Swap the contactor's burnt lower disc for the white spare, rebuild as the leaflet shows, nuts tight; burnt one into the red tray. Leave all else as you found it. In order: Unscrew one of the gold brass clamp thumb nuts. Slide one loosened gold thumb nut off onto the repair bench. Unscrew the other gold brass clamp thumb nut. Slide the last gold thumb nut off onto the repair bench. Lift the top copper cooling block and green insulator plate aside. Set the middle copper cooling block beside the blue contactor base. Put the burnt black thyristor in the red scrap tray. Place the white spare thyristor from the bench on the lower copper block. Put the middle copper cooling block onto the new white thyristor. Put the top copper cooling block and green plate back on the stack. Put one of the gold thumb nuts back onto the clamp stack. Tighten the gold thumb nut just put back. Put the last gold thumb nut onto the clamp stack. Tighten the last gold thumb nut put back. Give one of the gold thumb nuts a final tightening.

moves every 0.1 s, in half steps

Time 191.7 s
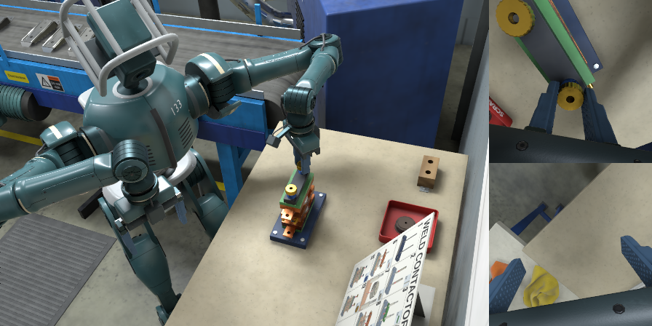C544 R430703410500600499579501561110e358661398 L510730480501600500472501596027e533689550

L502500500502612500500e502500502
L502500500502612500500
L502500500502614500500
L502500500502612500500
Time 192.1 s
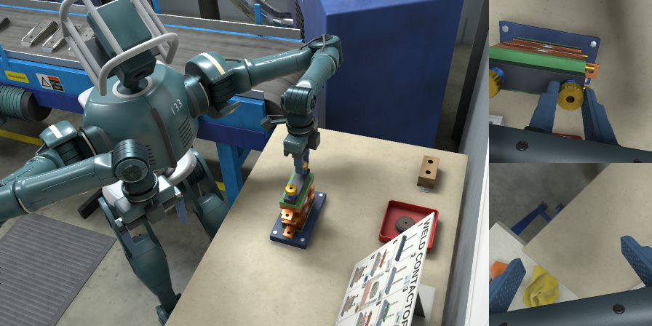C544 R430703410500600499579501561110e358660398 L510730480500600500554500584027e533690550

L502500500502612500500
L502500500500614500500e500500502
L502500500500614500500
L502500500500604500500
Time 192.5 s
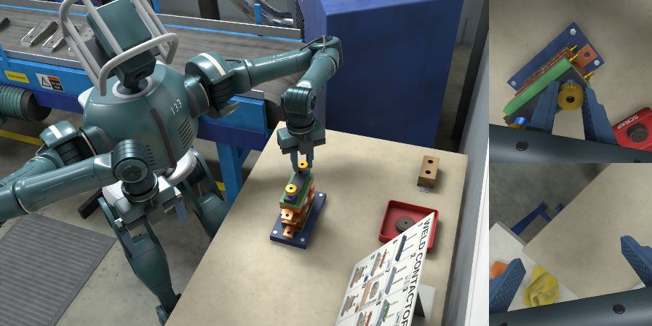C544 R430703410500600499579501561110e358660398 L510730480500600500599500514027e534691550

L502500500500566500500
hold
hold
L502500500500500500500
hold
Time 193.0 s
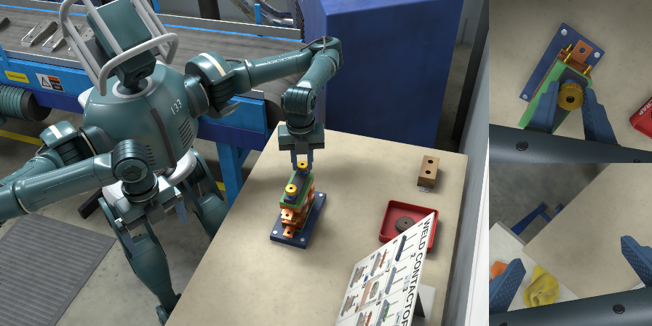C544 R430703410500600499579501561110e358660398 L510730480501600500600499495027e534692550

hold
L502500500500498500510
hold
hold
hold
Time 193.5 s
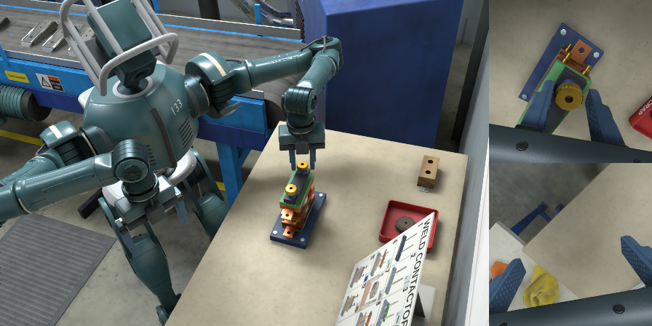C544 R431703410500600499579501561110e358660398 L510731480501600500600499495037e534692550

L498500500500492500500
L498500500500452500500
L500500500500410500500e498492498
L500500500500392500500
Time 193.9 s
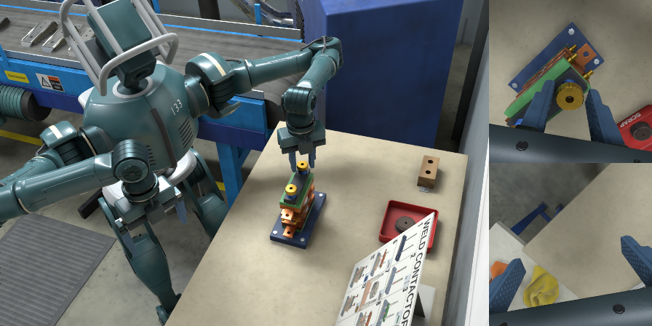C544 R430703410500600499579501561110e358661398 L510731480501600500595500530037e534691550

L500500500500388500500
L500500500500386500500
L500500500500386500500e498492498
L500500500500386500500
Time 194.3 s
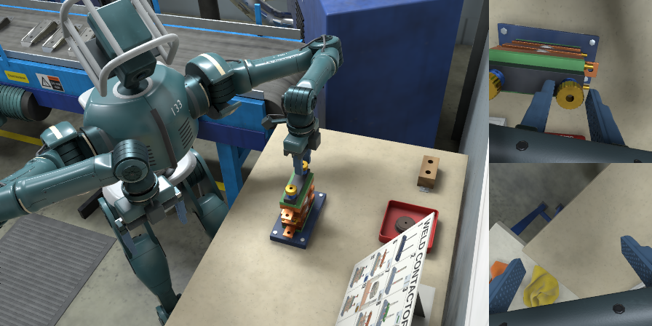C544 R431703410500600499579501561110e358661398 L510731480500600500539500592037e533690550

L500500500500386500500
L500500500500388500500
L500500500500388500500e500494504
L500500500500386498500
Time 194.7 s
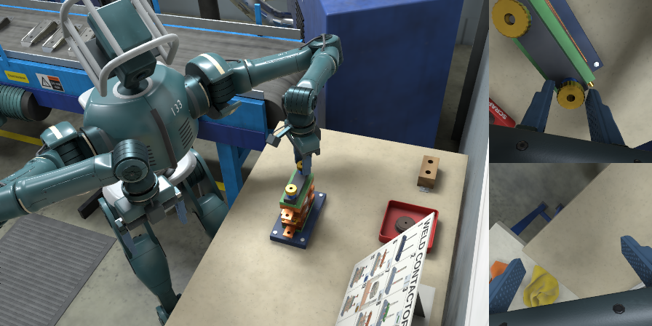C544 R431702410500600499579501561110e358660398 L510730480500600500456500590037e533689550

L500500500500386498500
L498500500500388500500
L500500500500388500500e498492500
L500500500500386500500
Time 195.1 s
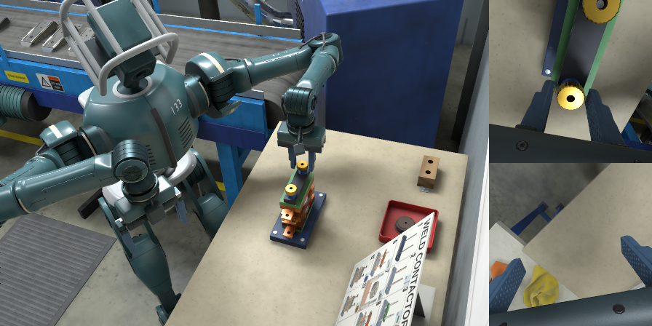C544 R431703410500600499579501561110e358660398 L510731480500600500403500525037e533688551

L500500500500388498500
L500500500500386498500
L500500500500386500500e498490502
L500500500500386500500
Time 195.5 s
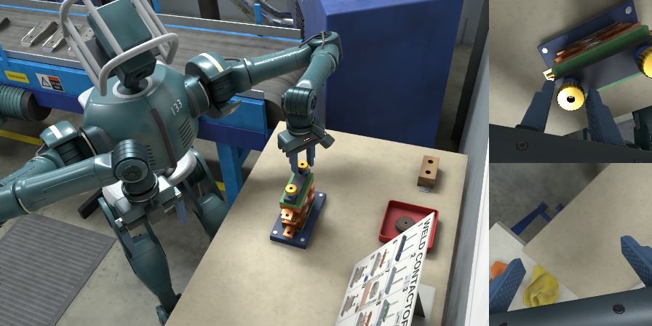C544 R431703410500600499579501561110e358660398 L510731480500600500418500443037e533687551

L500500500500386498500
L500500500500388498500
L500500500500386500500
L500500500500386500500
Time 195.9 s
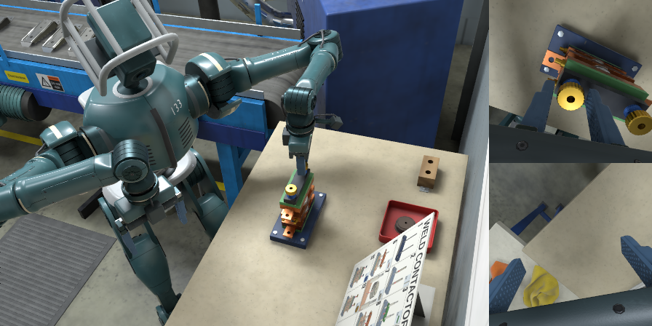C544 R430703410500600499579501561110e358660398 L510730480500600500490500401037e533687551

L500500500500386500500e498490502
L500500500500388500500
L500500500500394498463
L500500500500434500500
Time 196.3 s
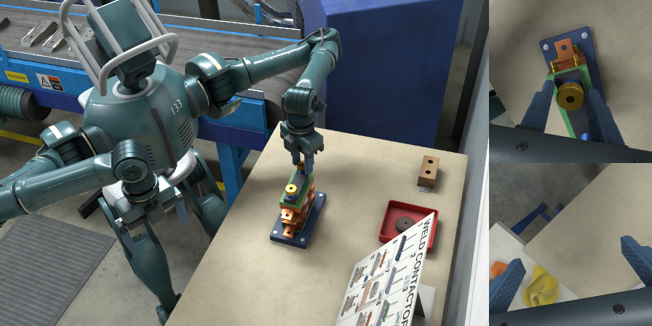C544 R430703410500600499579501561110e358660398 L510731480501600500568500426033e533685551

L500500500500478500500
hold
L500500500500508500500
L500500500500548500500
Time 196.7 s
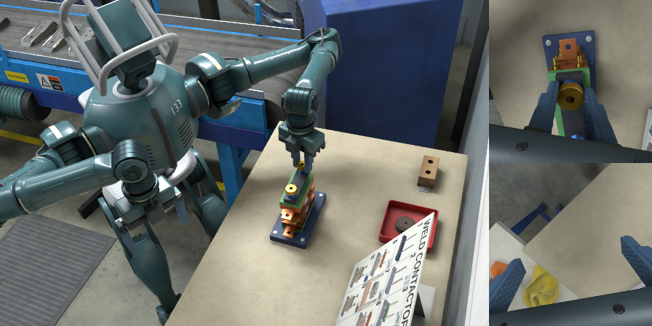C544 R430703410500600499579501561110e358660398 L510731480500600500573500432027e533686551

L500500500500592500500
L500500500500610500500
L500500500500612500500e500498502
L500500500500614500500
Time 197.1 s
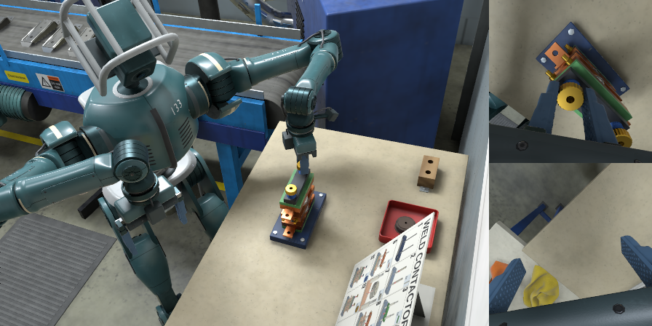C544 R430703410500600499579501561110e358660398 L510731480501600500506500400027e533686551

L500500500500616500500
L500500500500614502500
L500500500500612502500
L500500500500614500500e500500500
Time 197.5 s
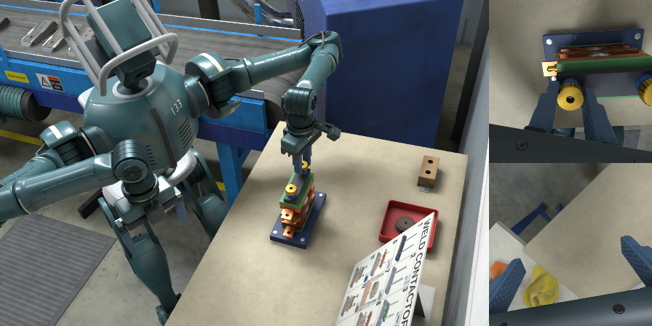C544 R430703410500600499579501561110e358660398 L510731479500600500428500430027e533688551

L500500500500614500500
L500500502500614500500
L500500502500616500500
L500500502500616500500
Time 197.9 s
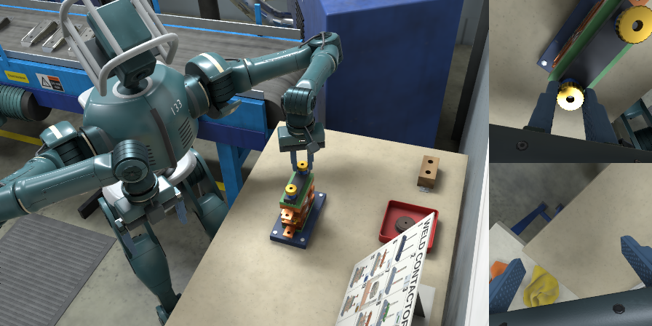C544 R430703410500600499579501561110e358660398 L510731480501600500400501508028e533688551

L502500500500618502500e500500502
L500500500500616500500
L500500500500616500500
L500500500502616500500
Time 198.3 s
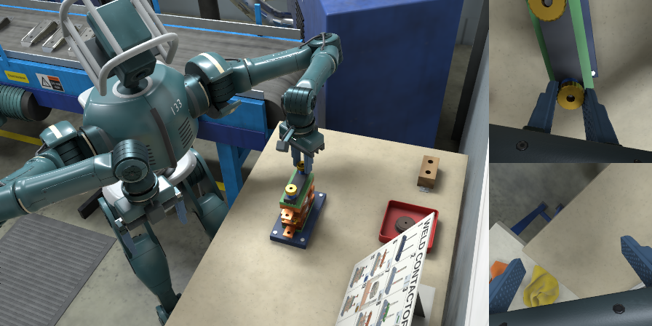C544 R431703410500600499579501561110e358660398 L510731480500600500442501581028e533689551

L500500500500614500500
L498500500500616502500e500500502
L500500500502616502500
L500500500500614500500
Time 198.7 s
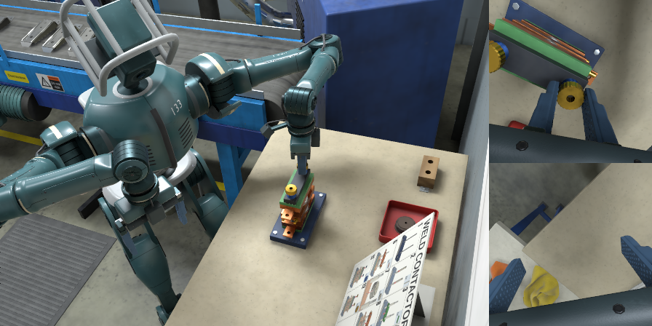C544 R430703410500600499579501561110e358661398 L510731480500600500523500597028e533690550

L500500500500616500500
L500500500500616500500e500500498
L500502502502616500500
L500502502500616500500
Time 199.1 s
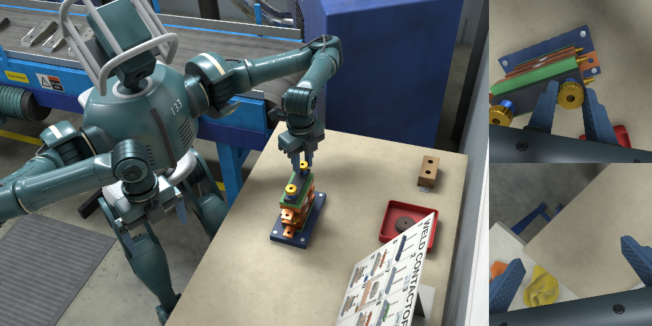C544 R430703410500600499579501561110e358660398 L510731479500600500589500546029e534691550

L502500502500610500500
L502500500500568500500
hold
hold
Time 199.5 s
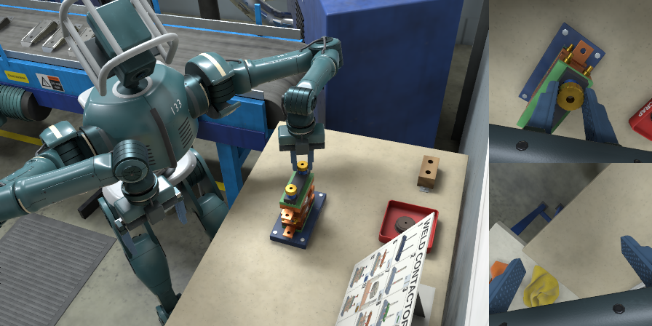C544 R430703410500600499579501561110e358660398 L510731480500600500600500497028e534692550

hold
L502500500500504500514
hold
L500500500
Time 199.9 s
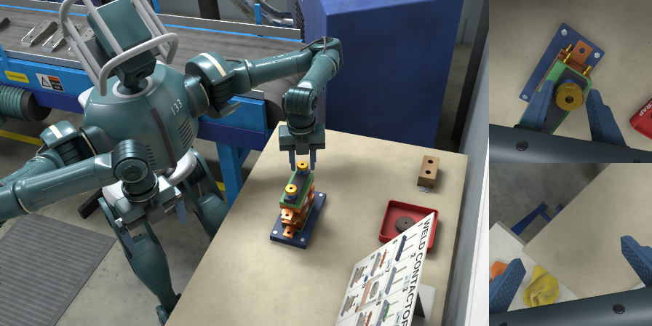C544 R431703410500600499579501561110e358660398 L510731480500600500600500495041e534692550

hold
L500494500
L500484500
L500474498500486498500
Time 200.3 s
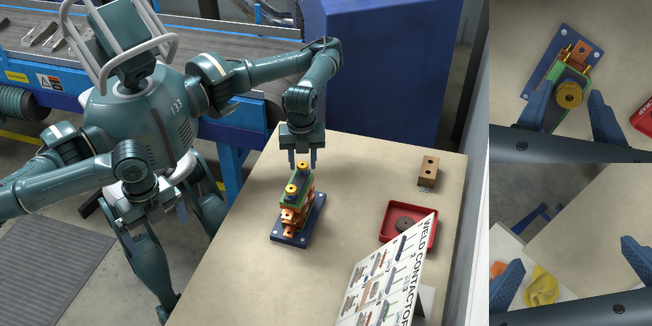C544 R431703410500600499579501561110e358660398 L510729480500600500600500495041e534691550

L498464496500464498500e500480492
L496462494500438500500e500478490
L496470492500412500500e500484486
L496480488500398500500e500484484
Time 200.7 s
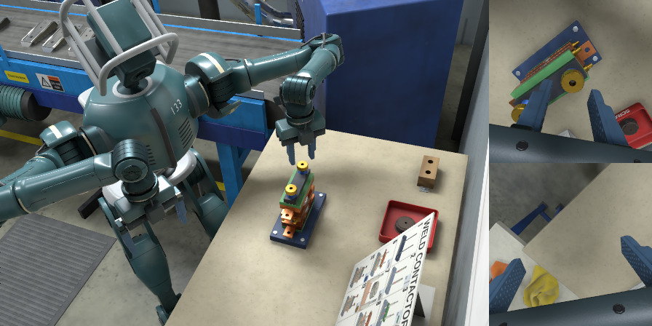C544 R430703410500600499579501561110e358660398 L510722479501600500592499539041e534687547

L494482486500394500500e500484484
L492484484500392500500e500484484
L492488482500392500500e498482480
L492490480500392500500
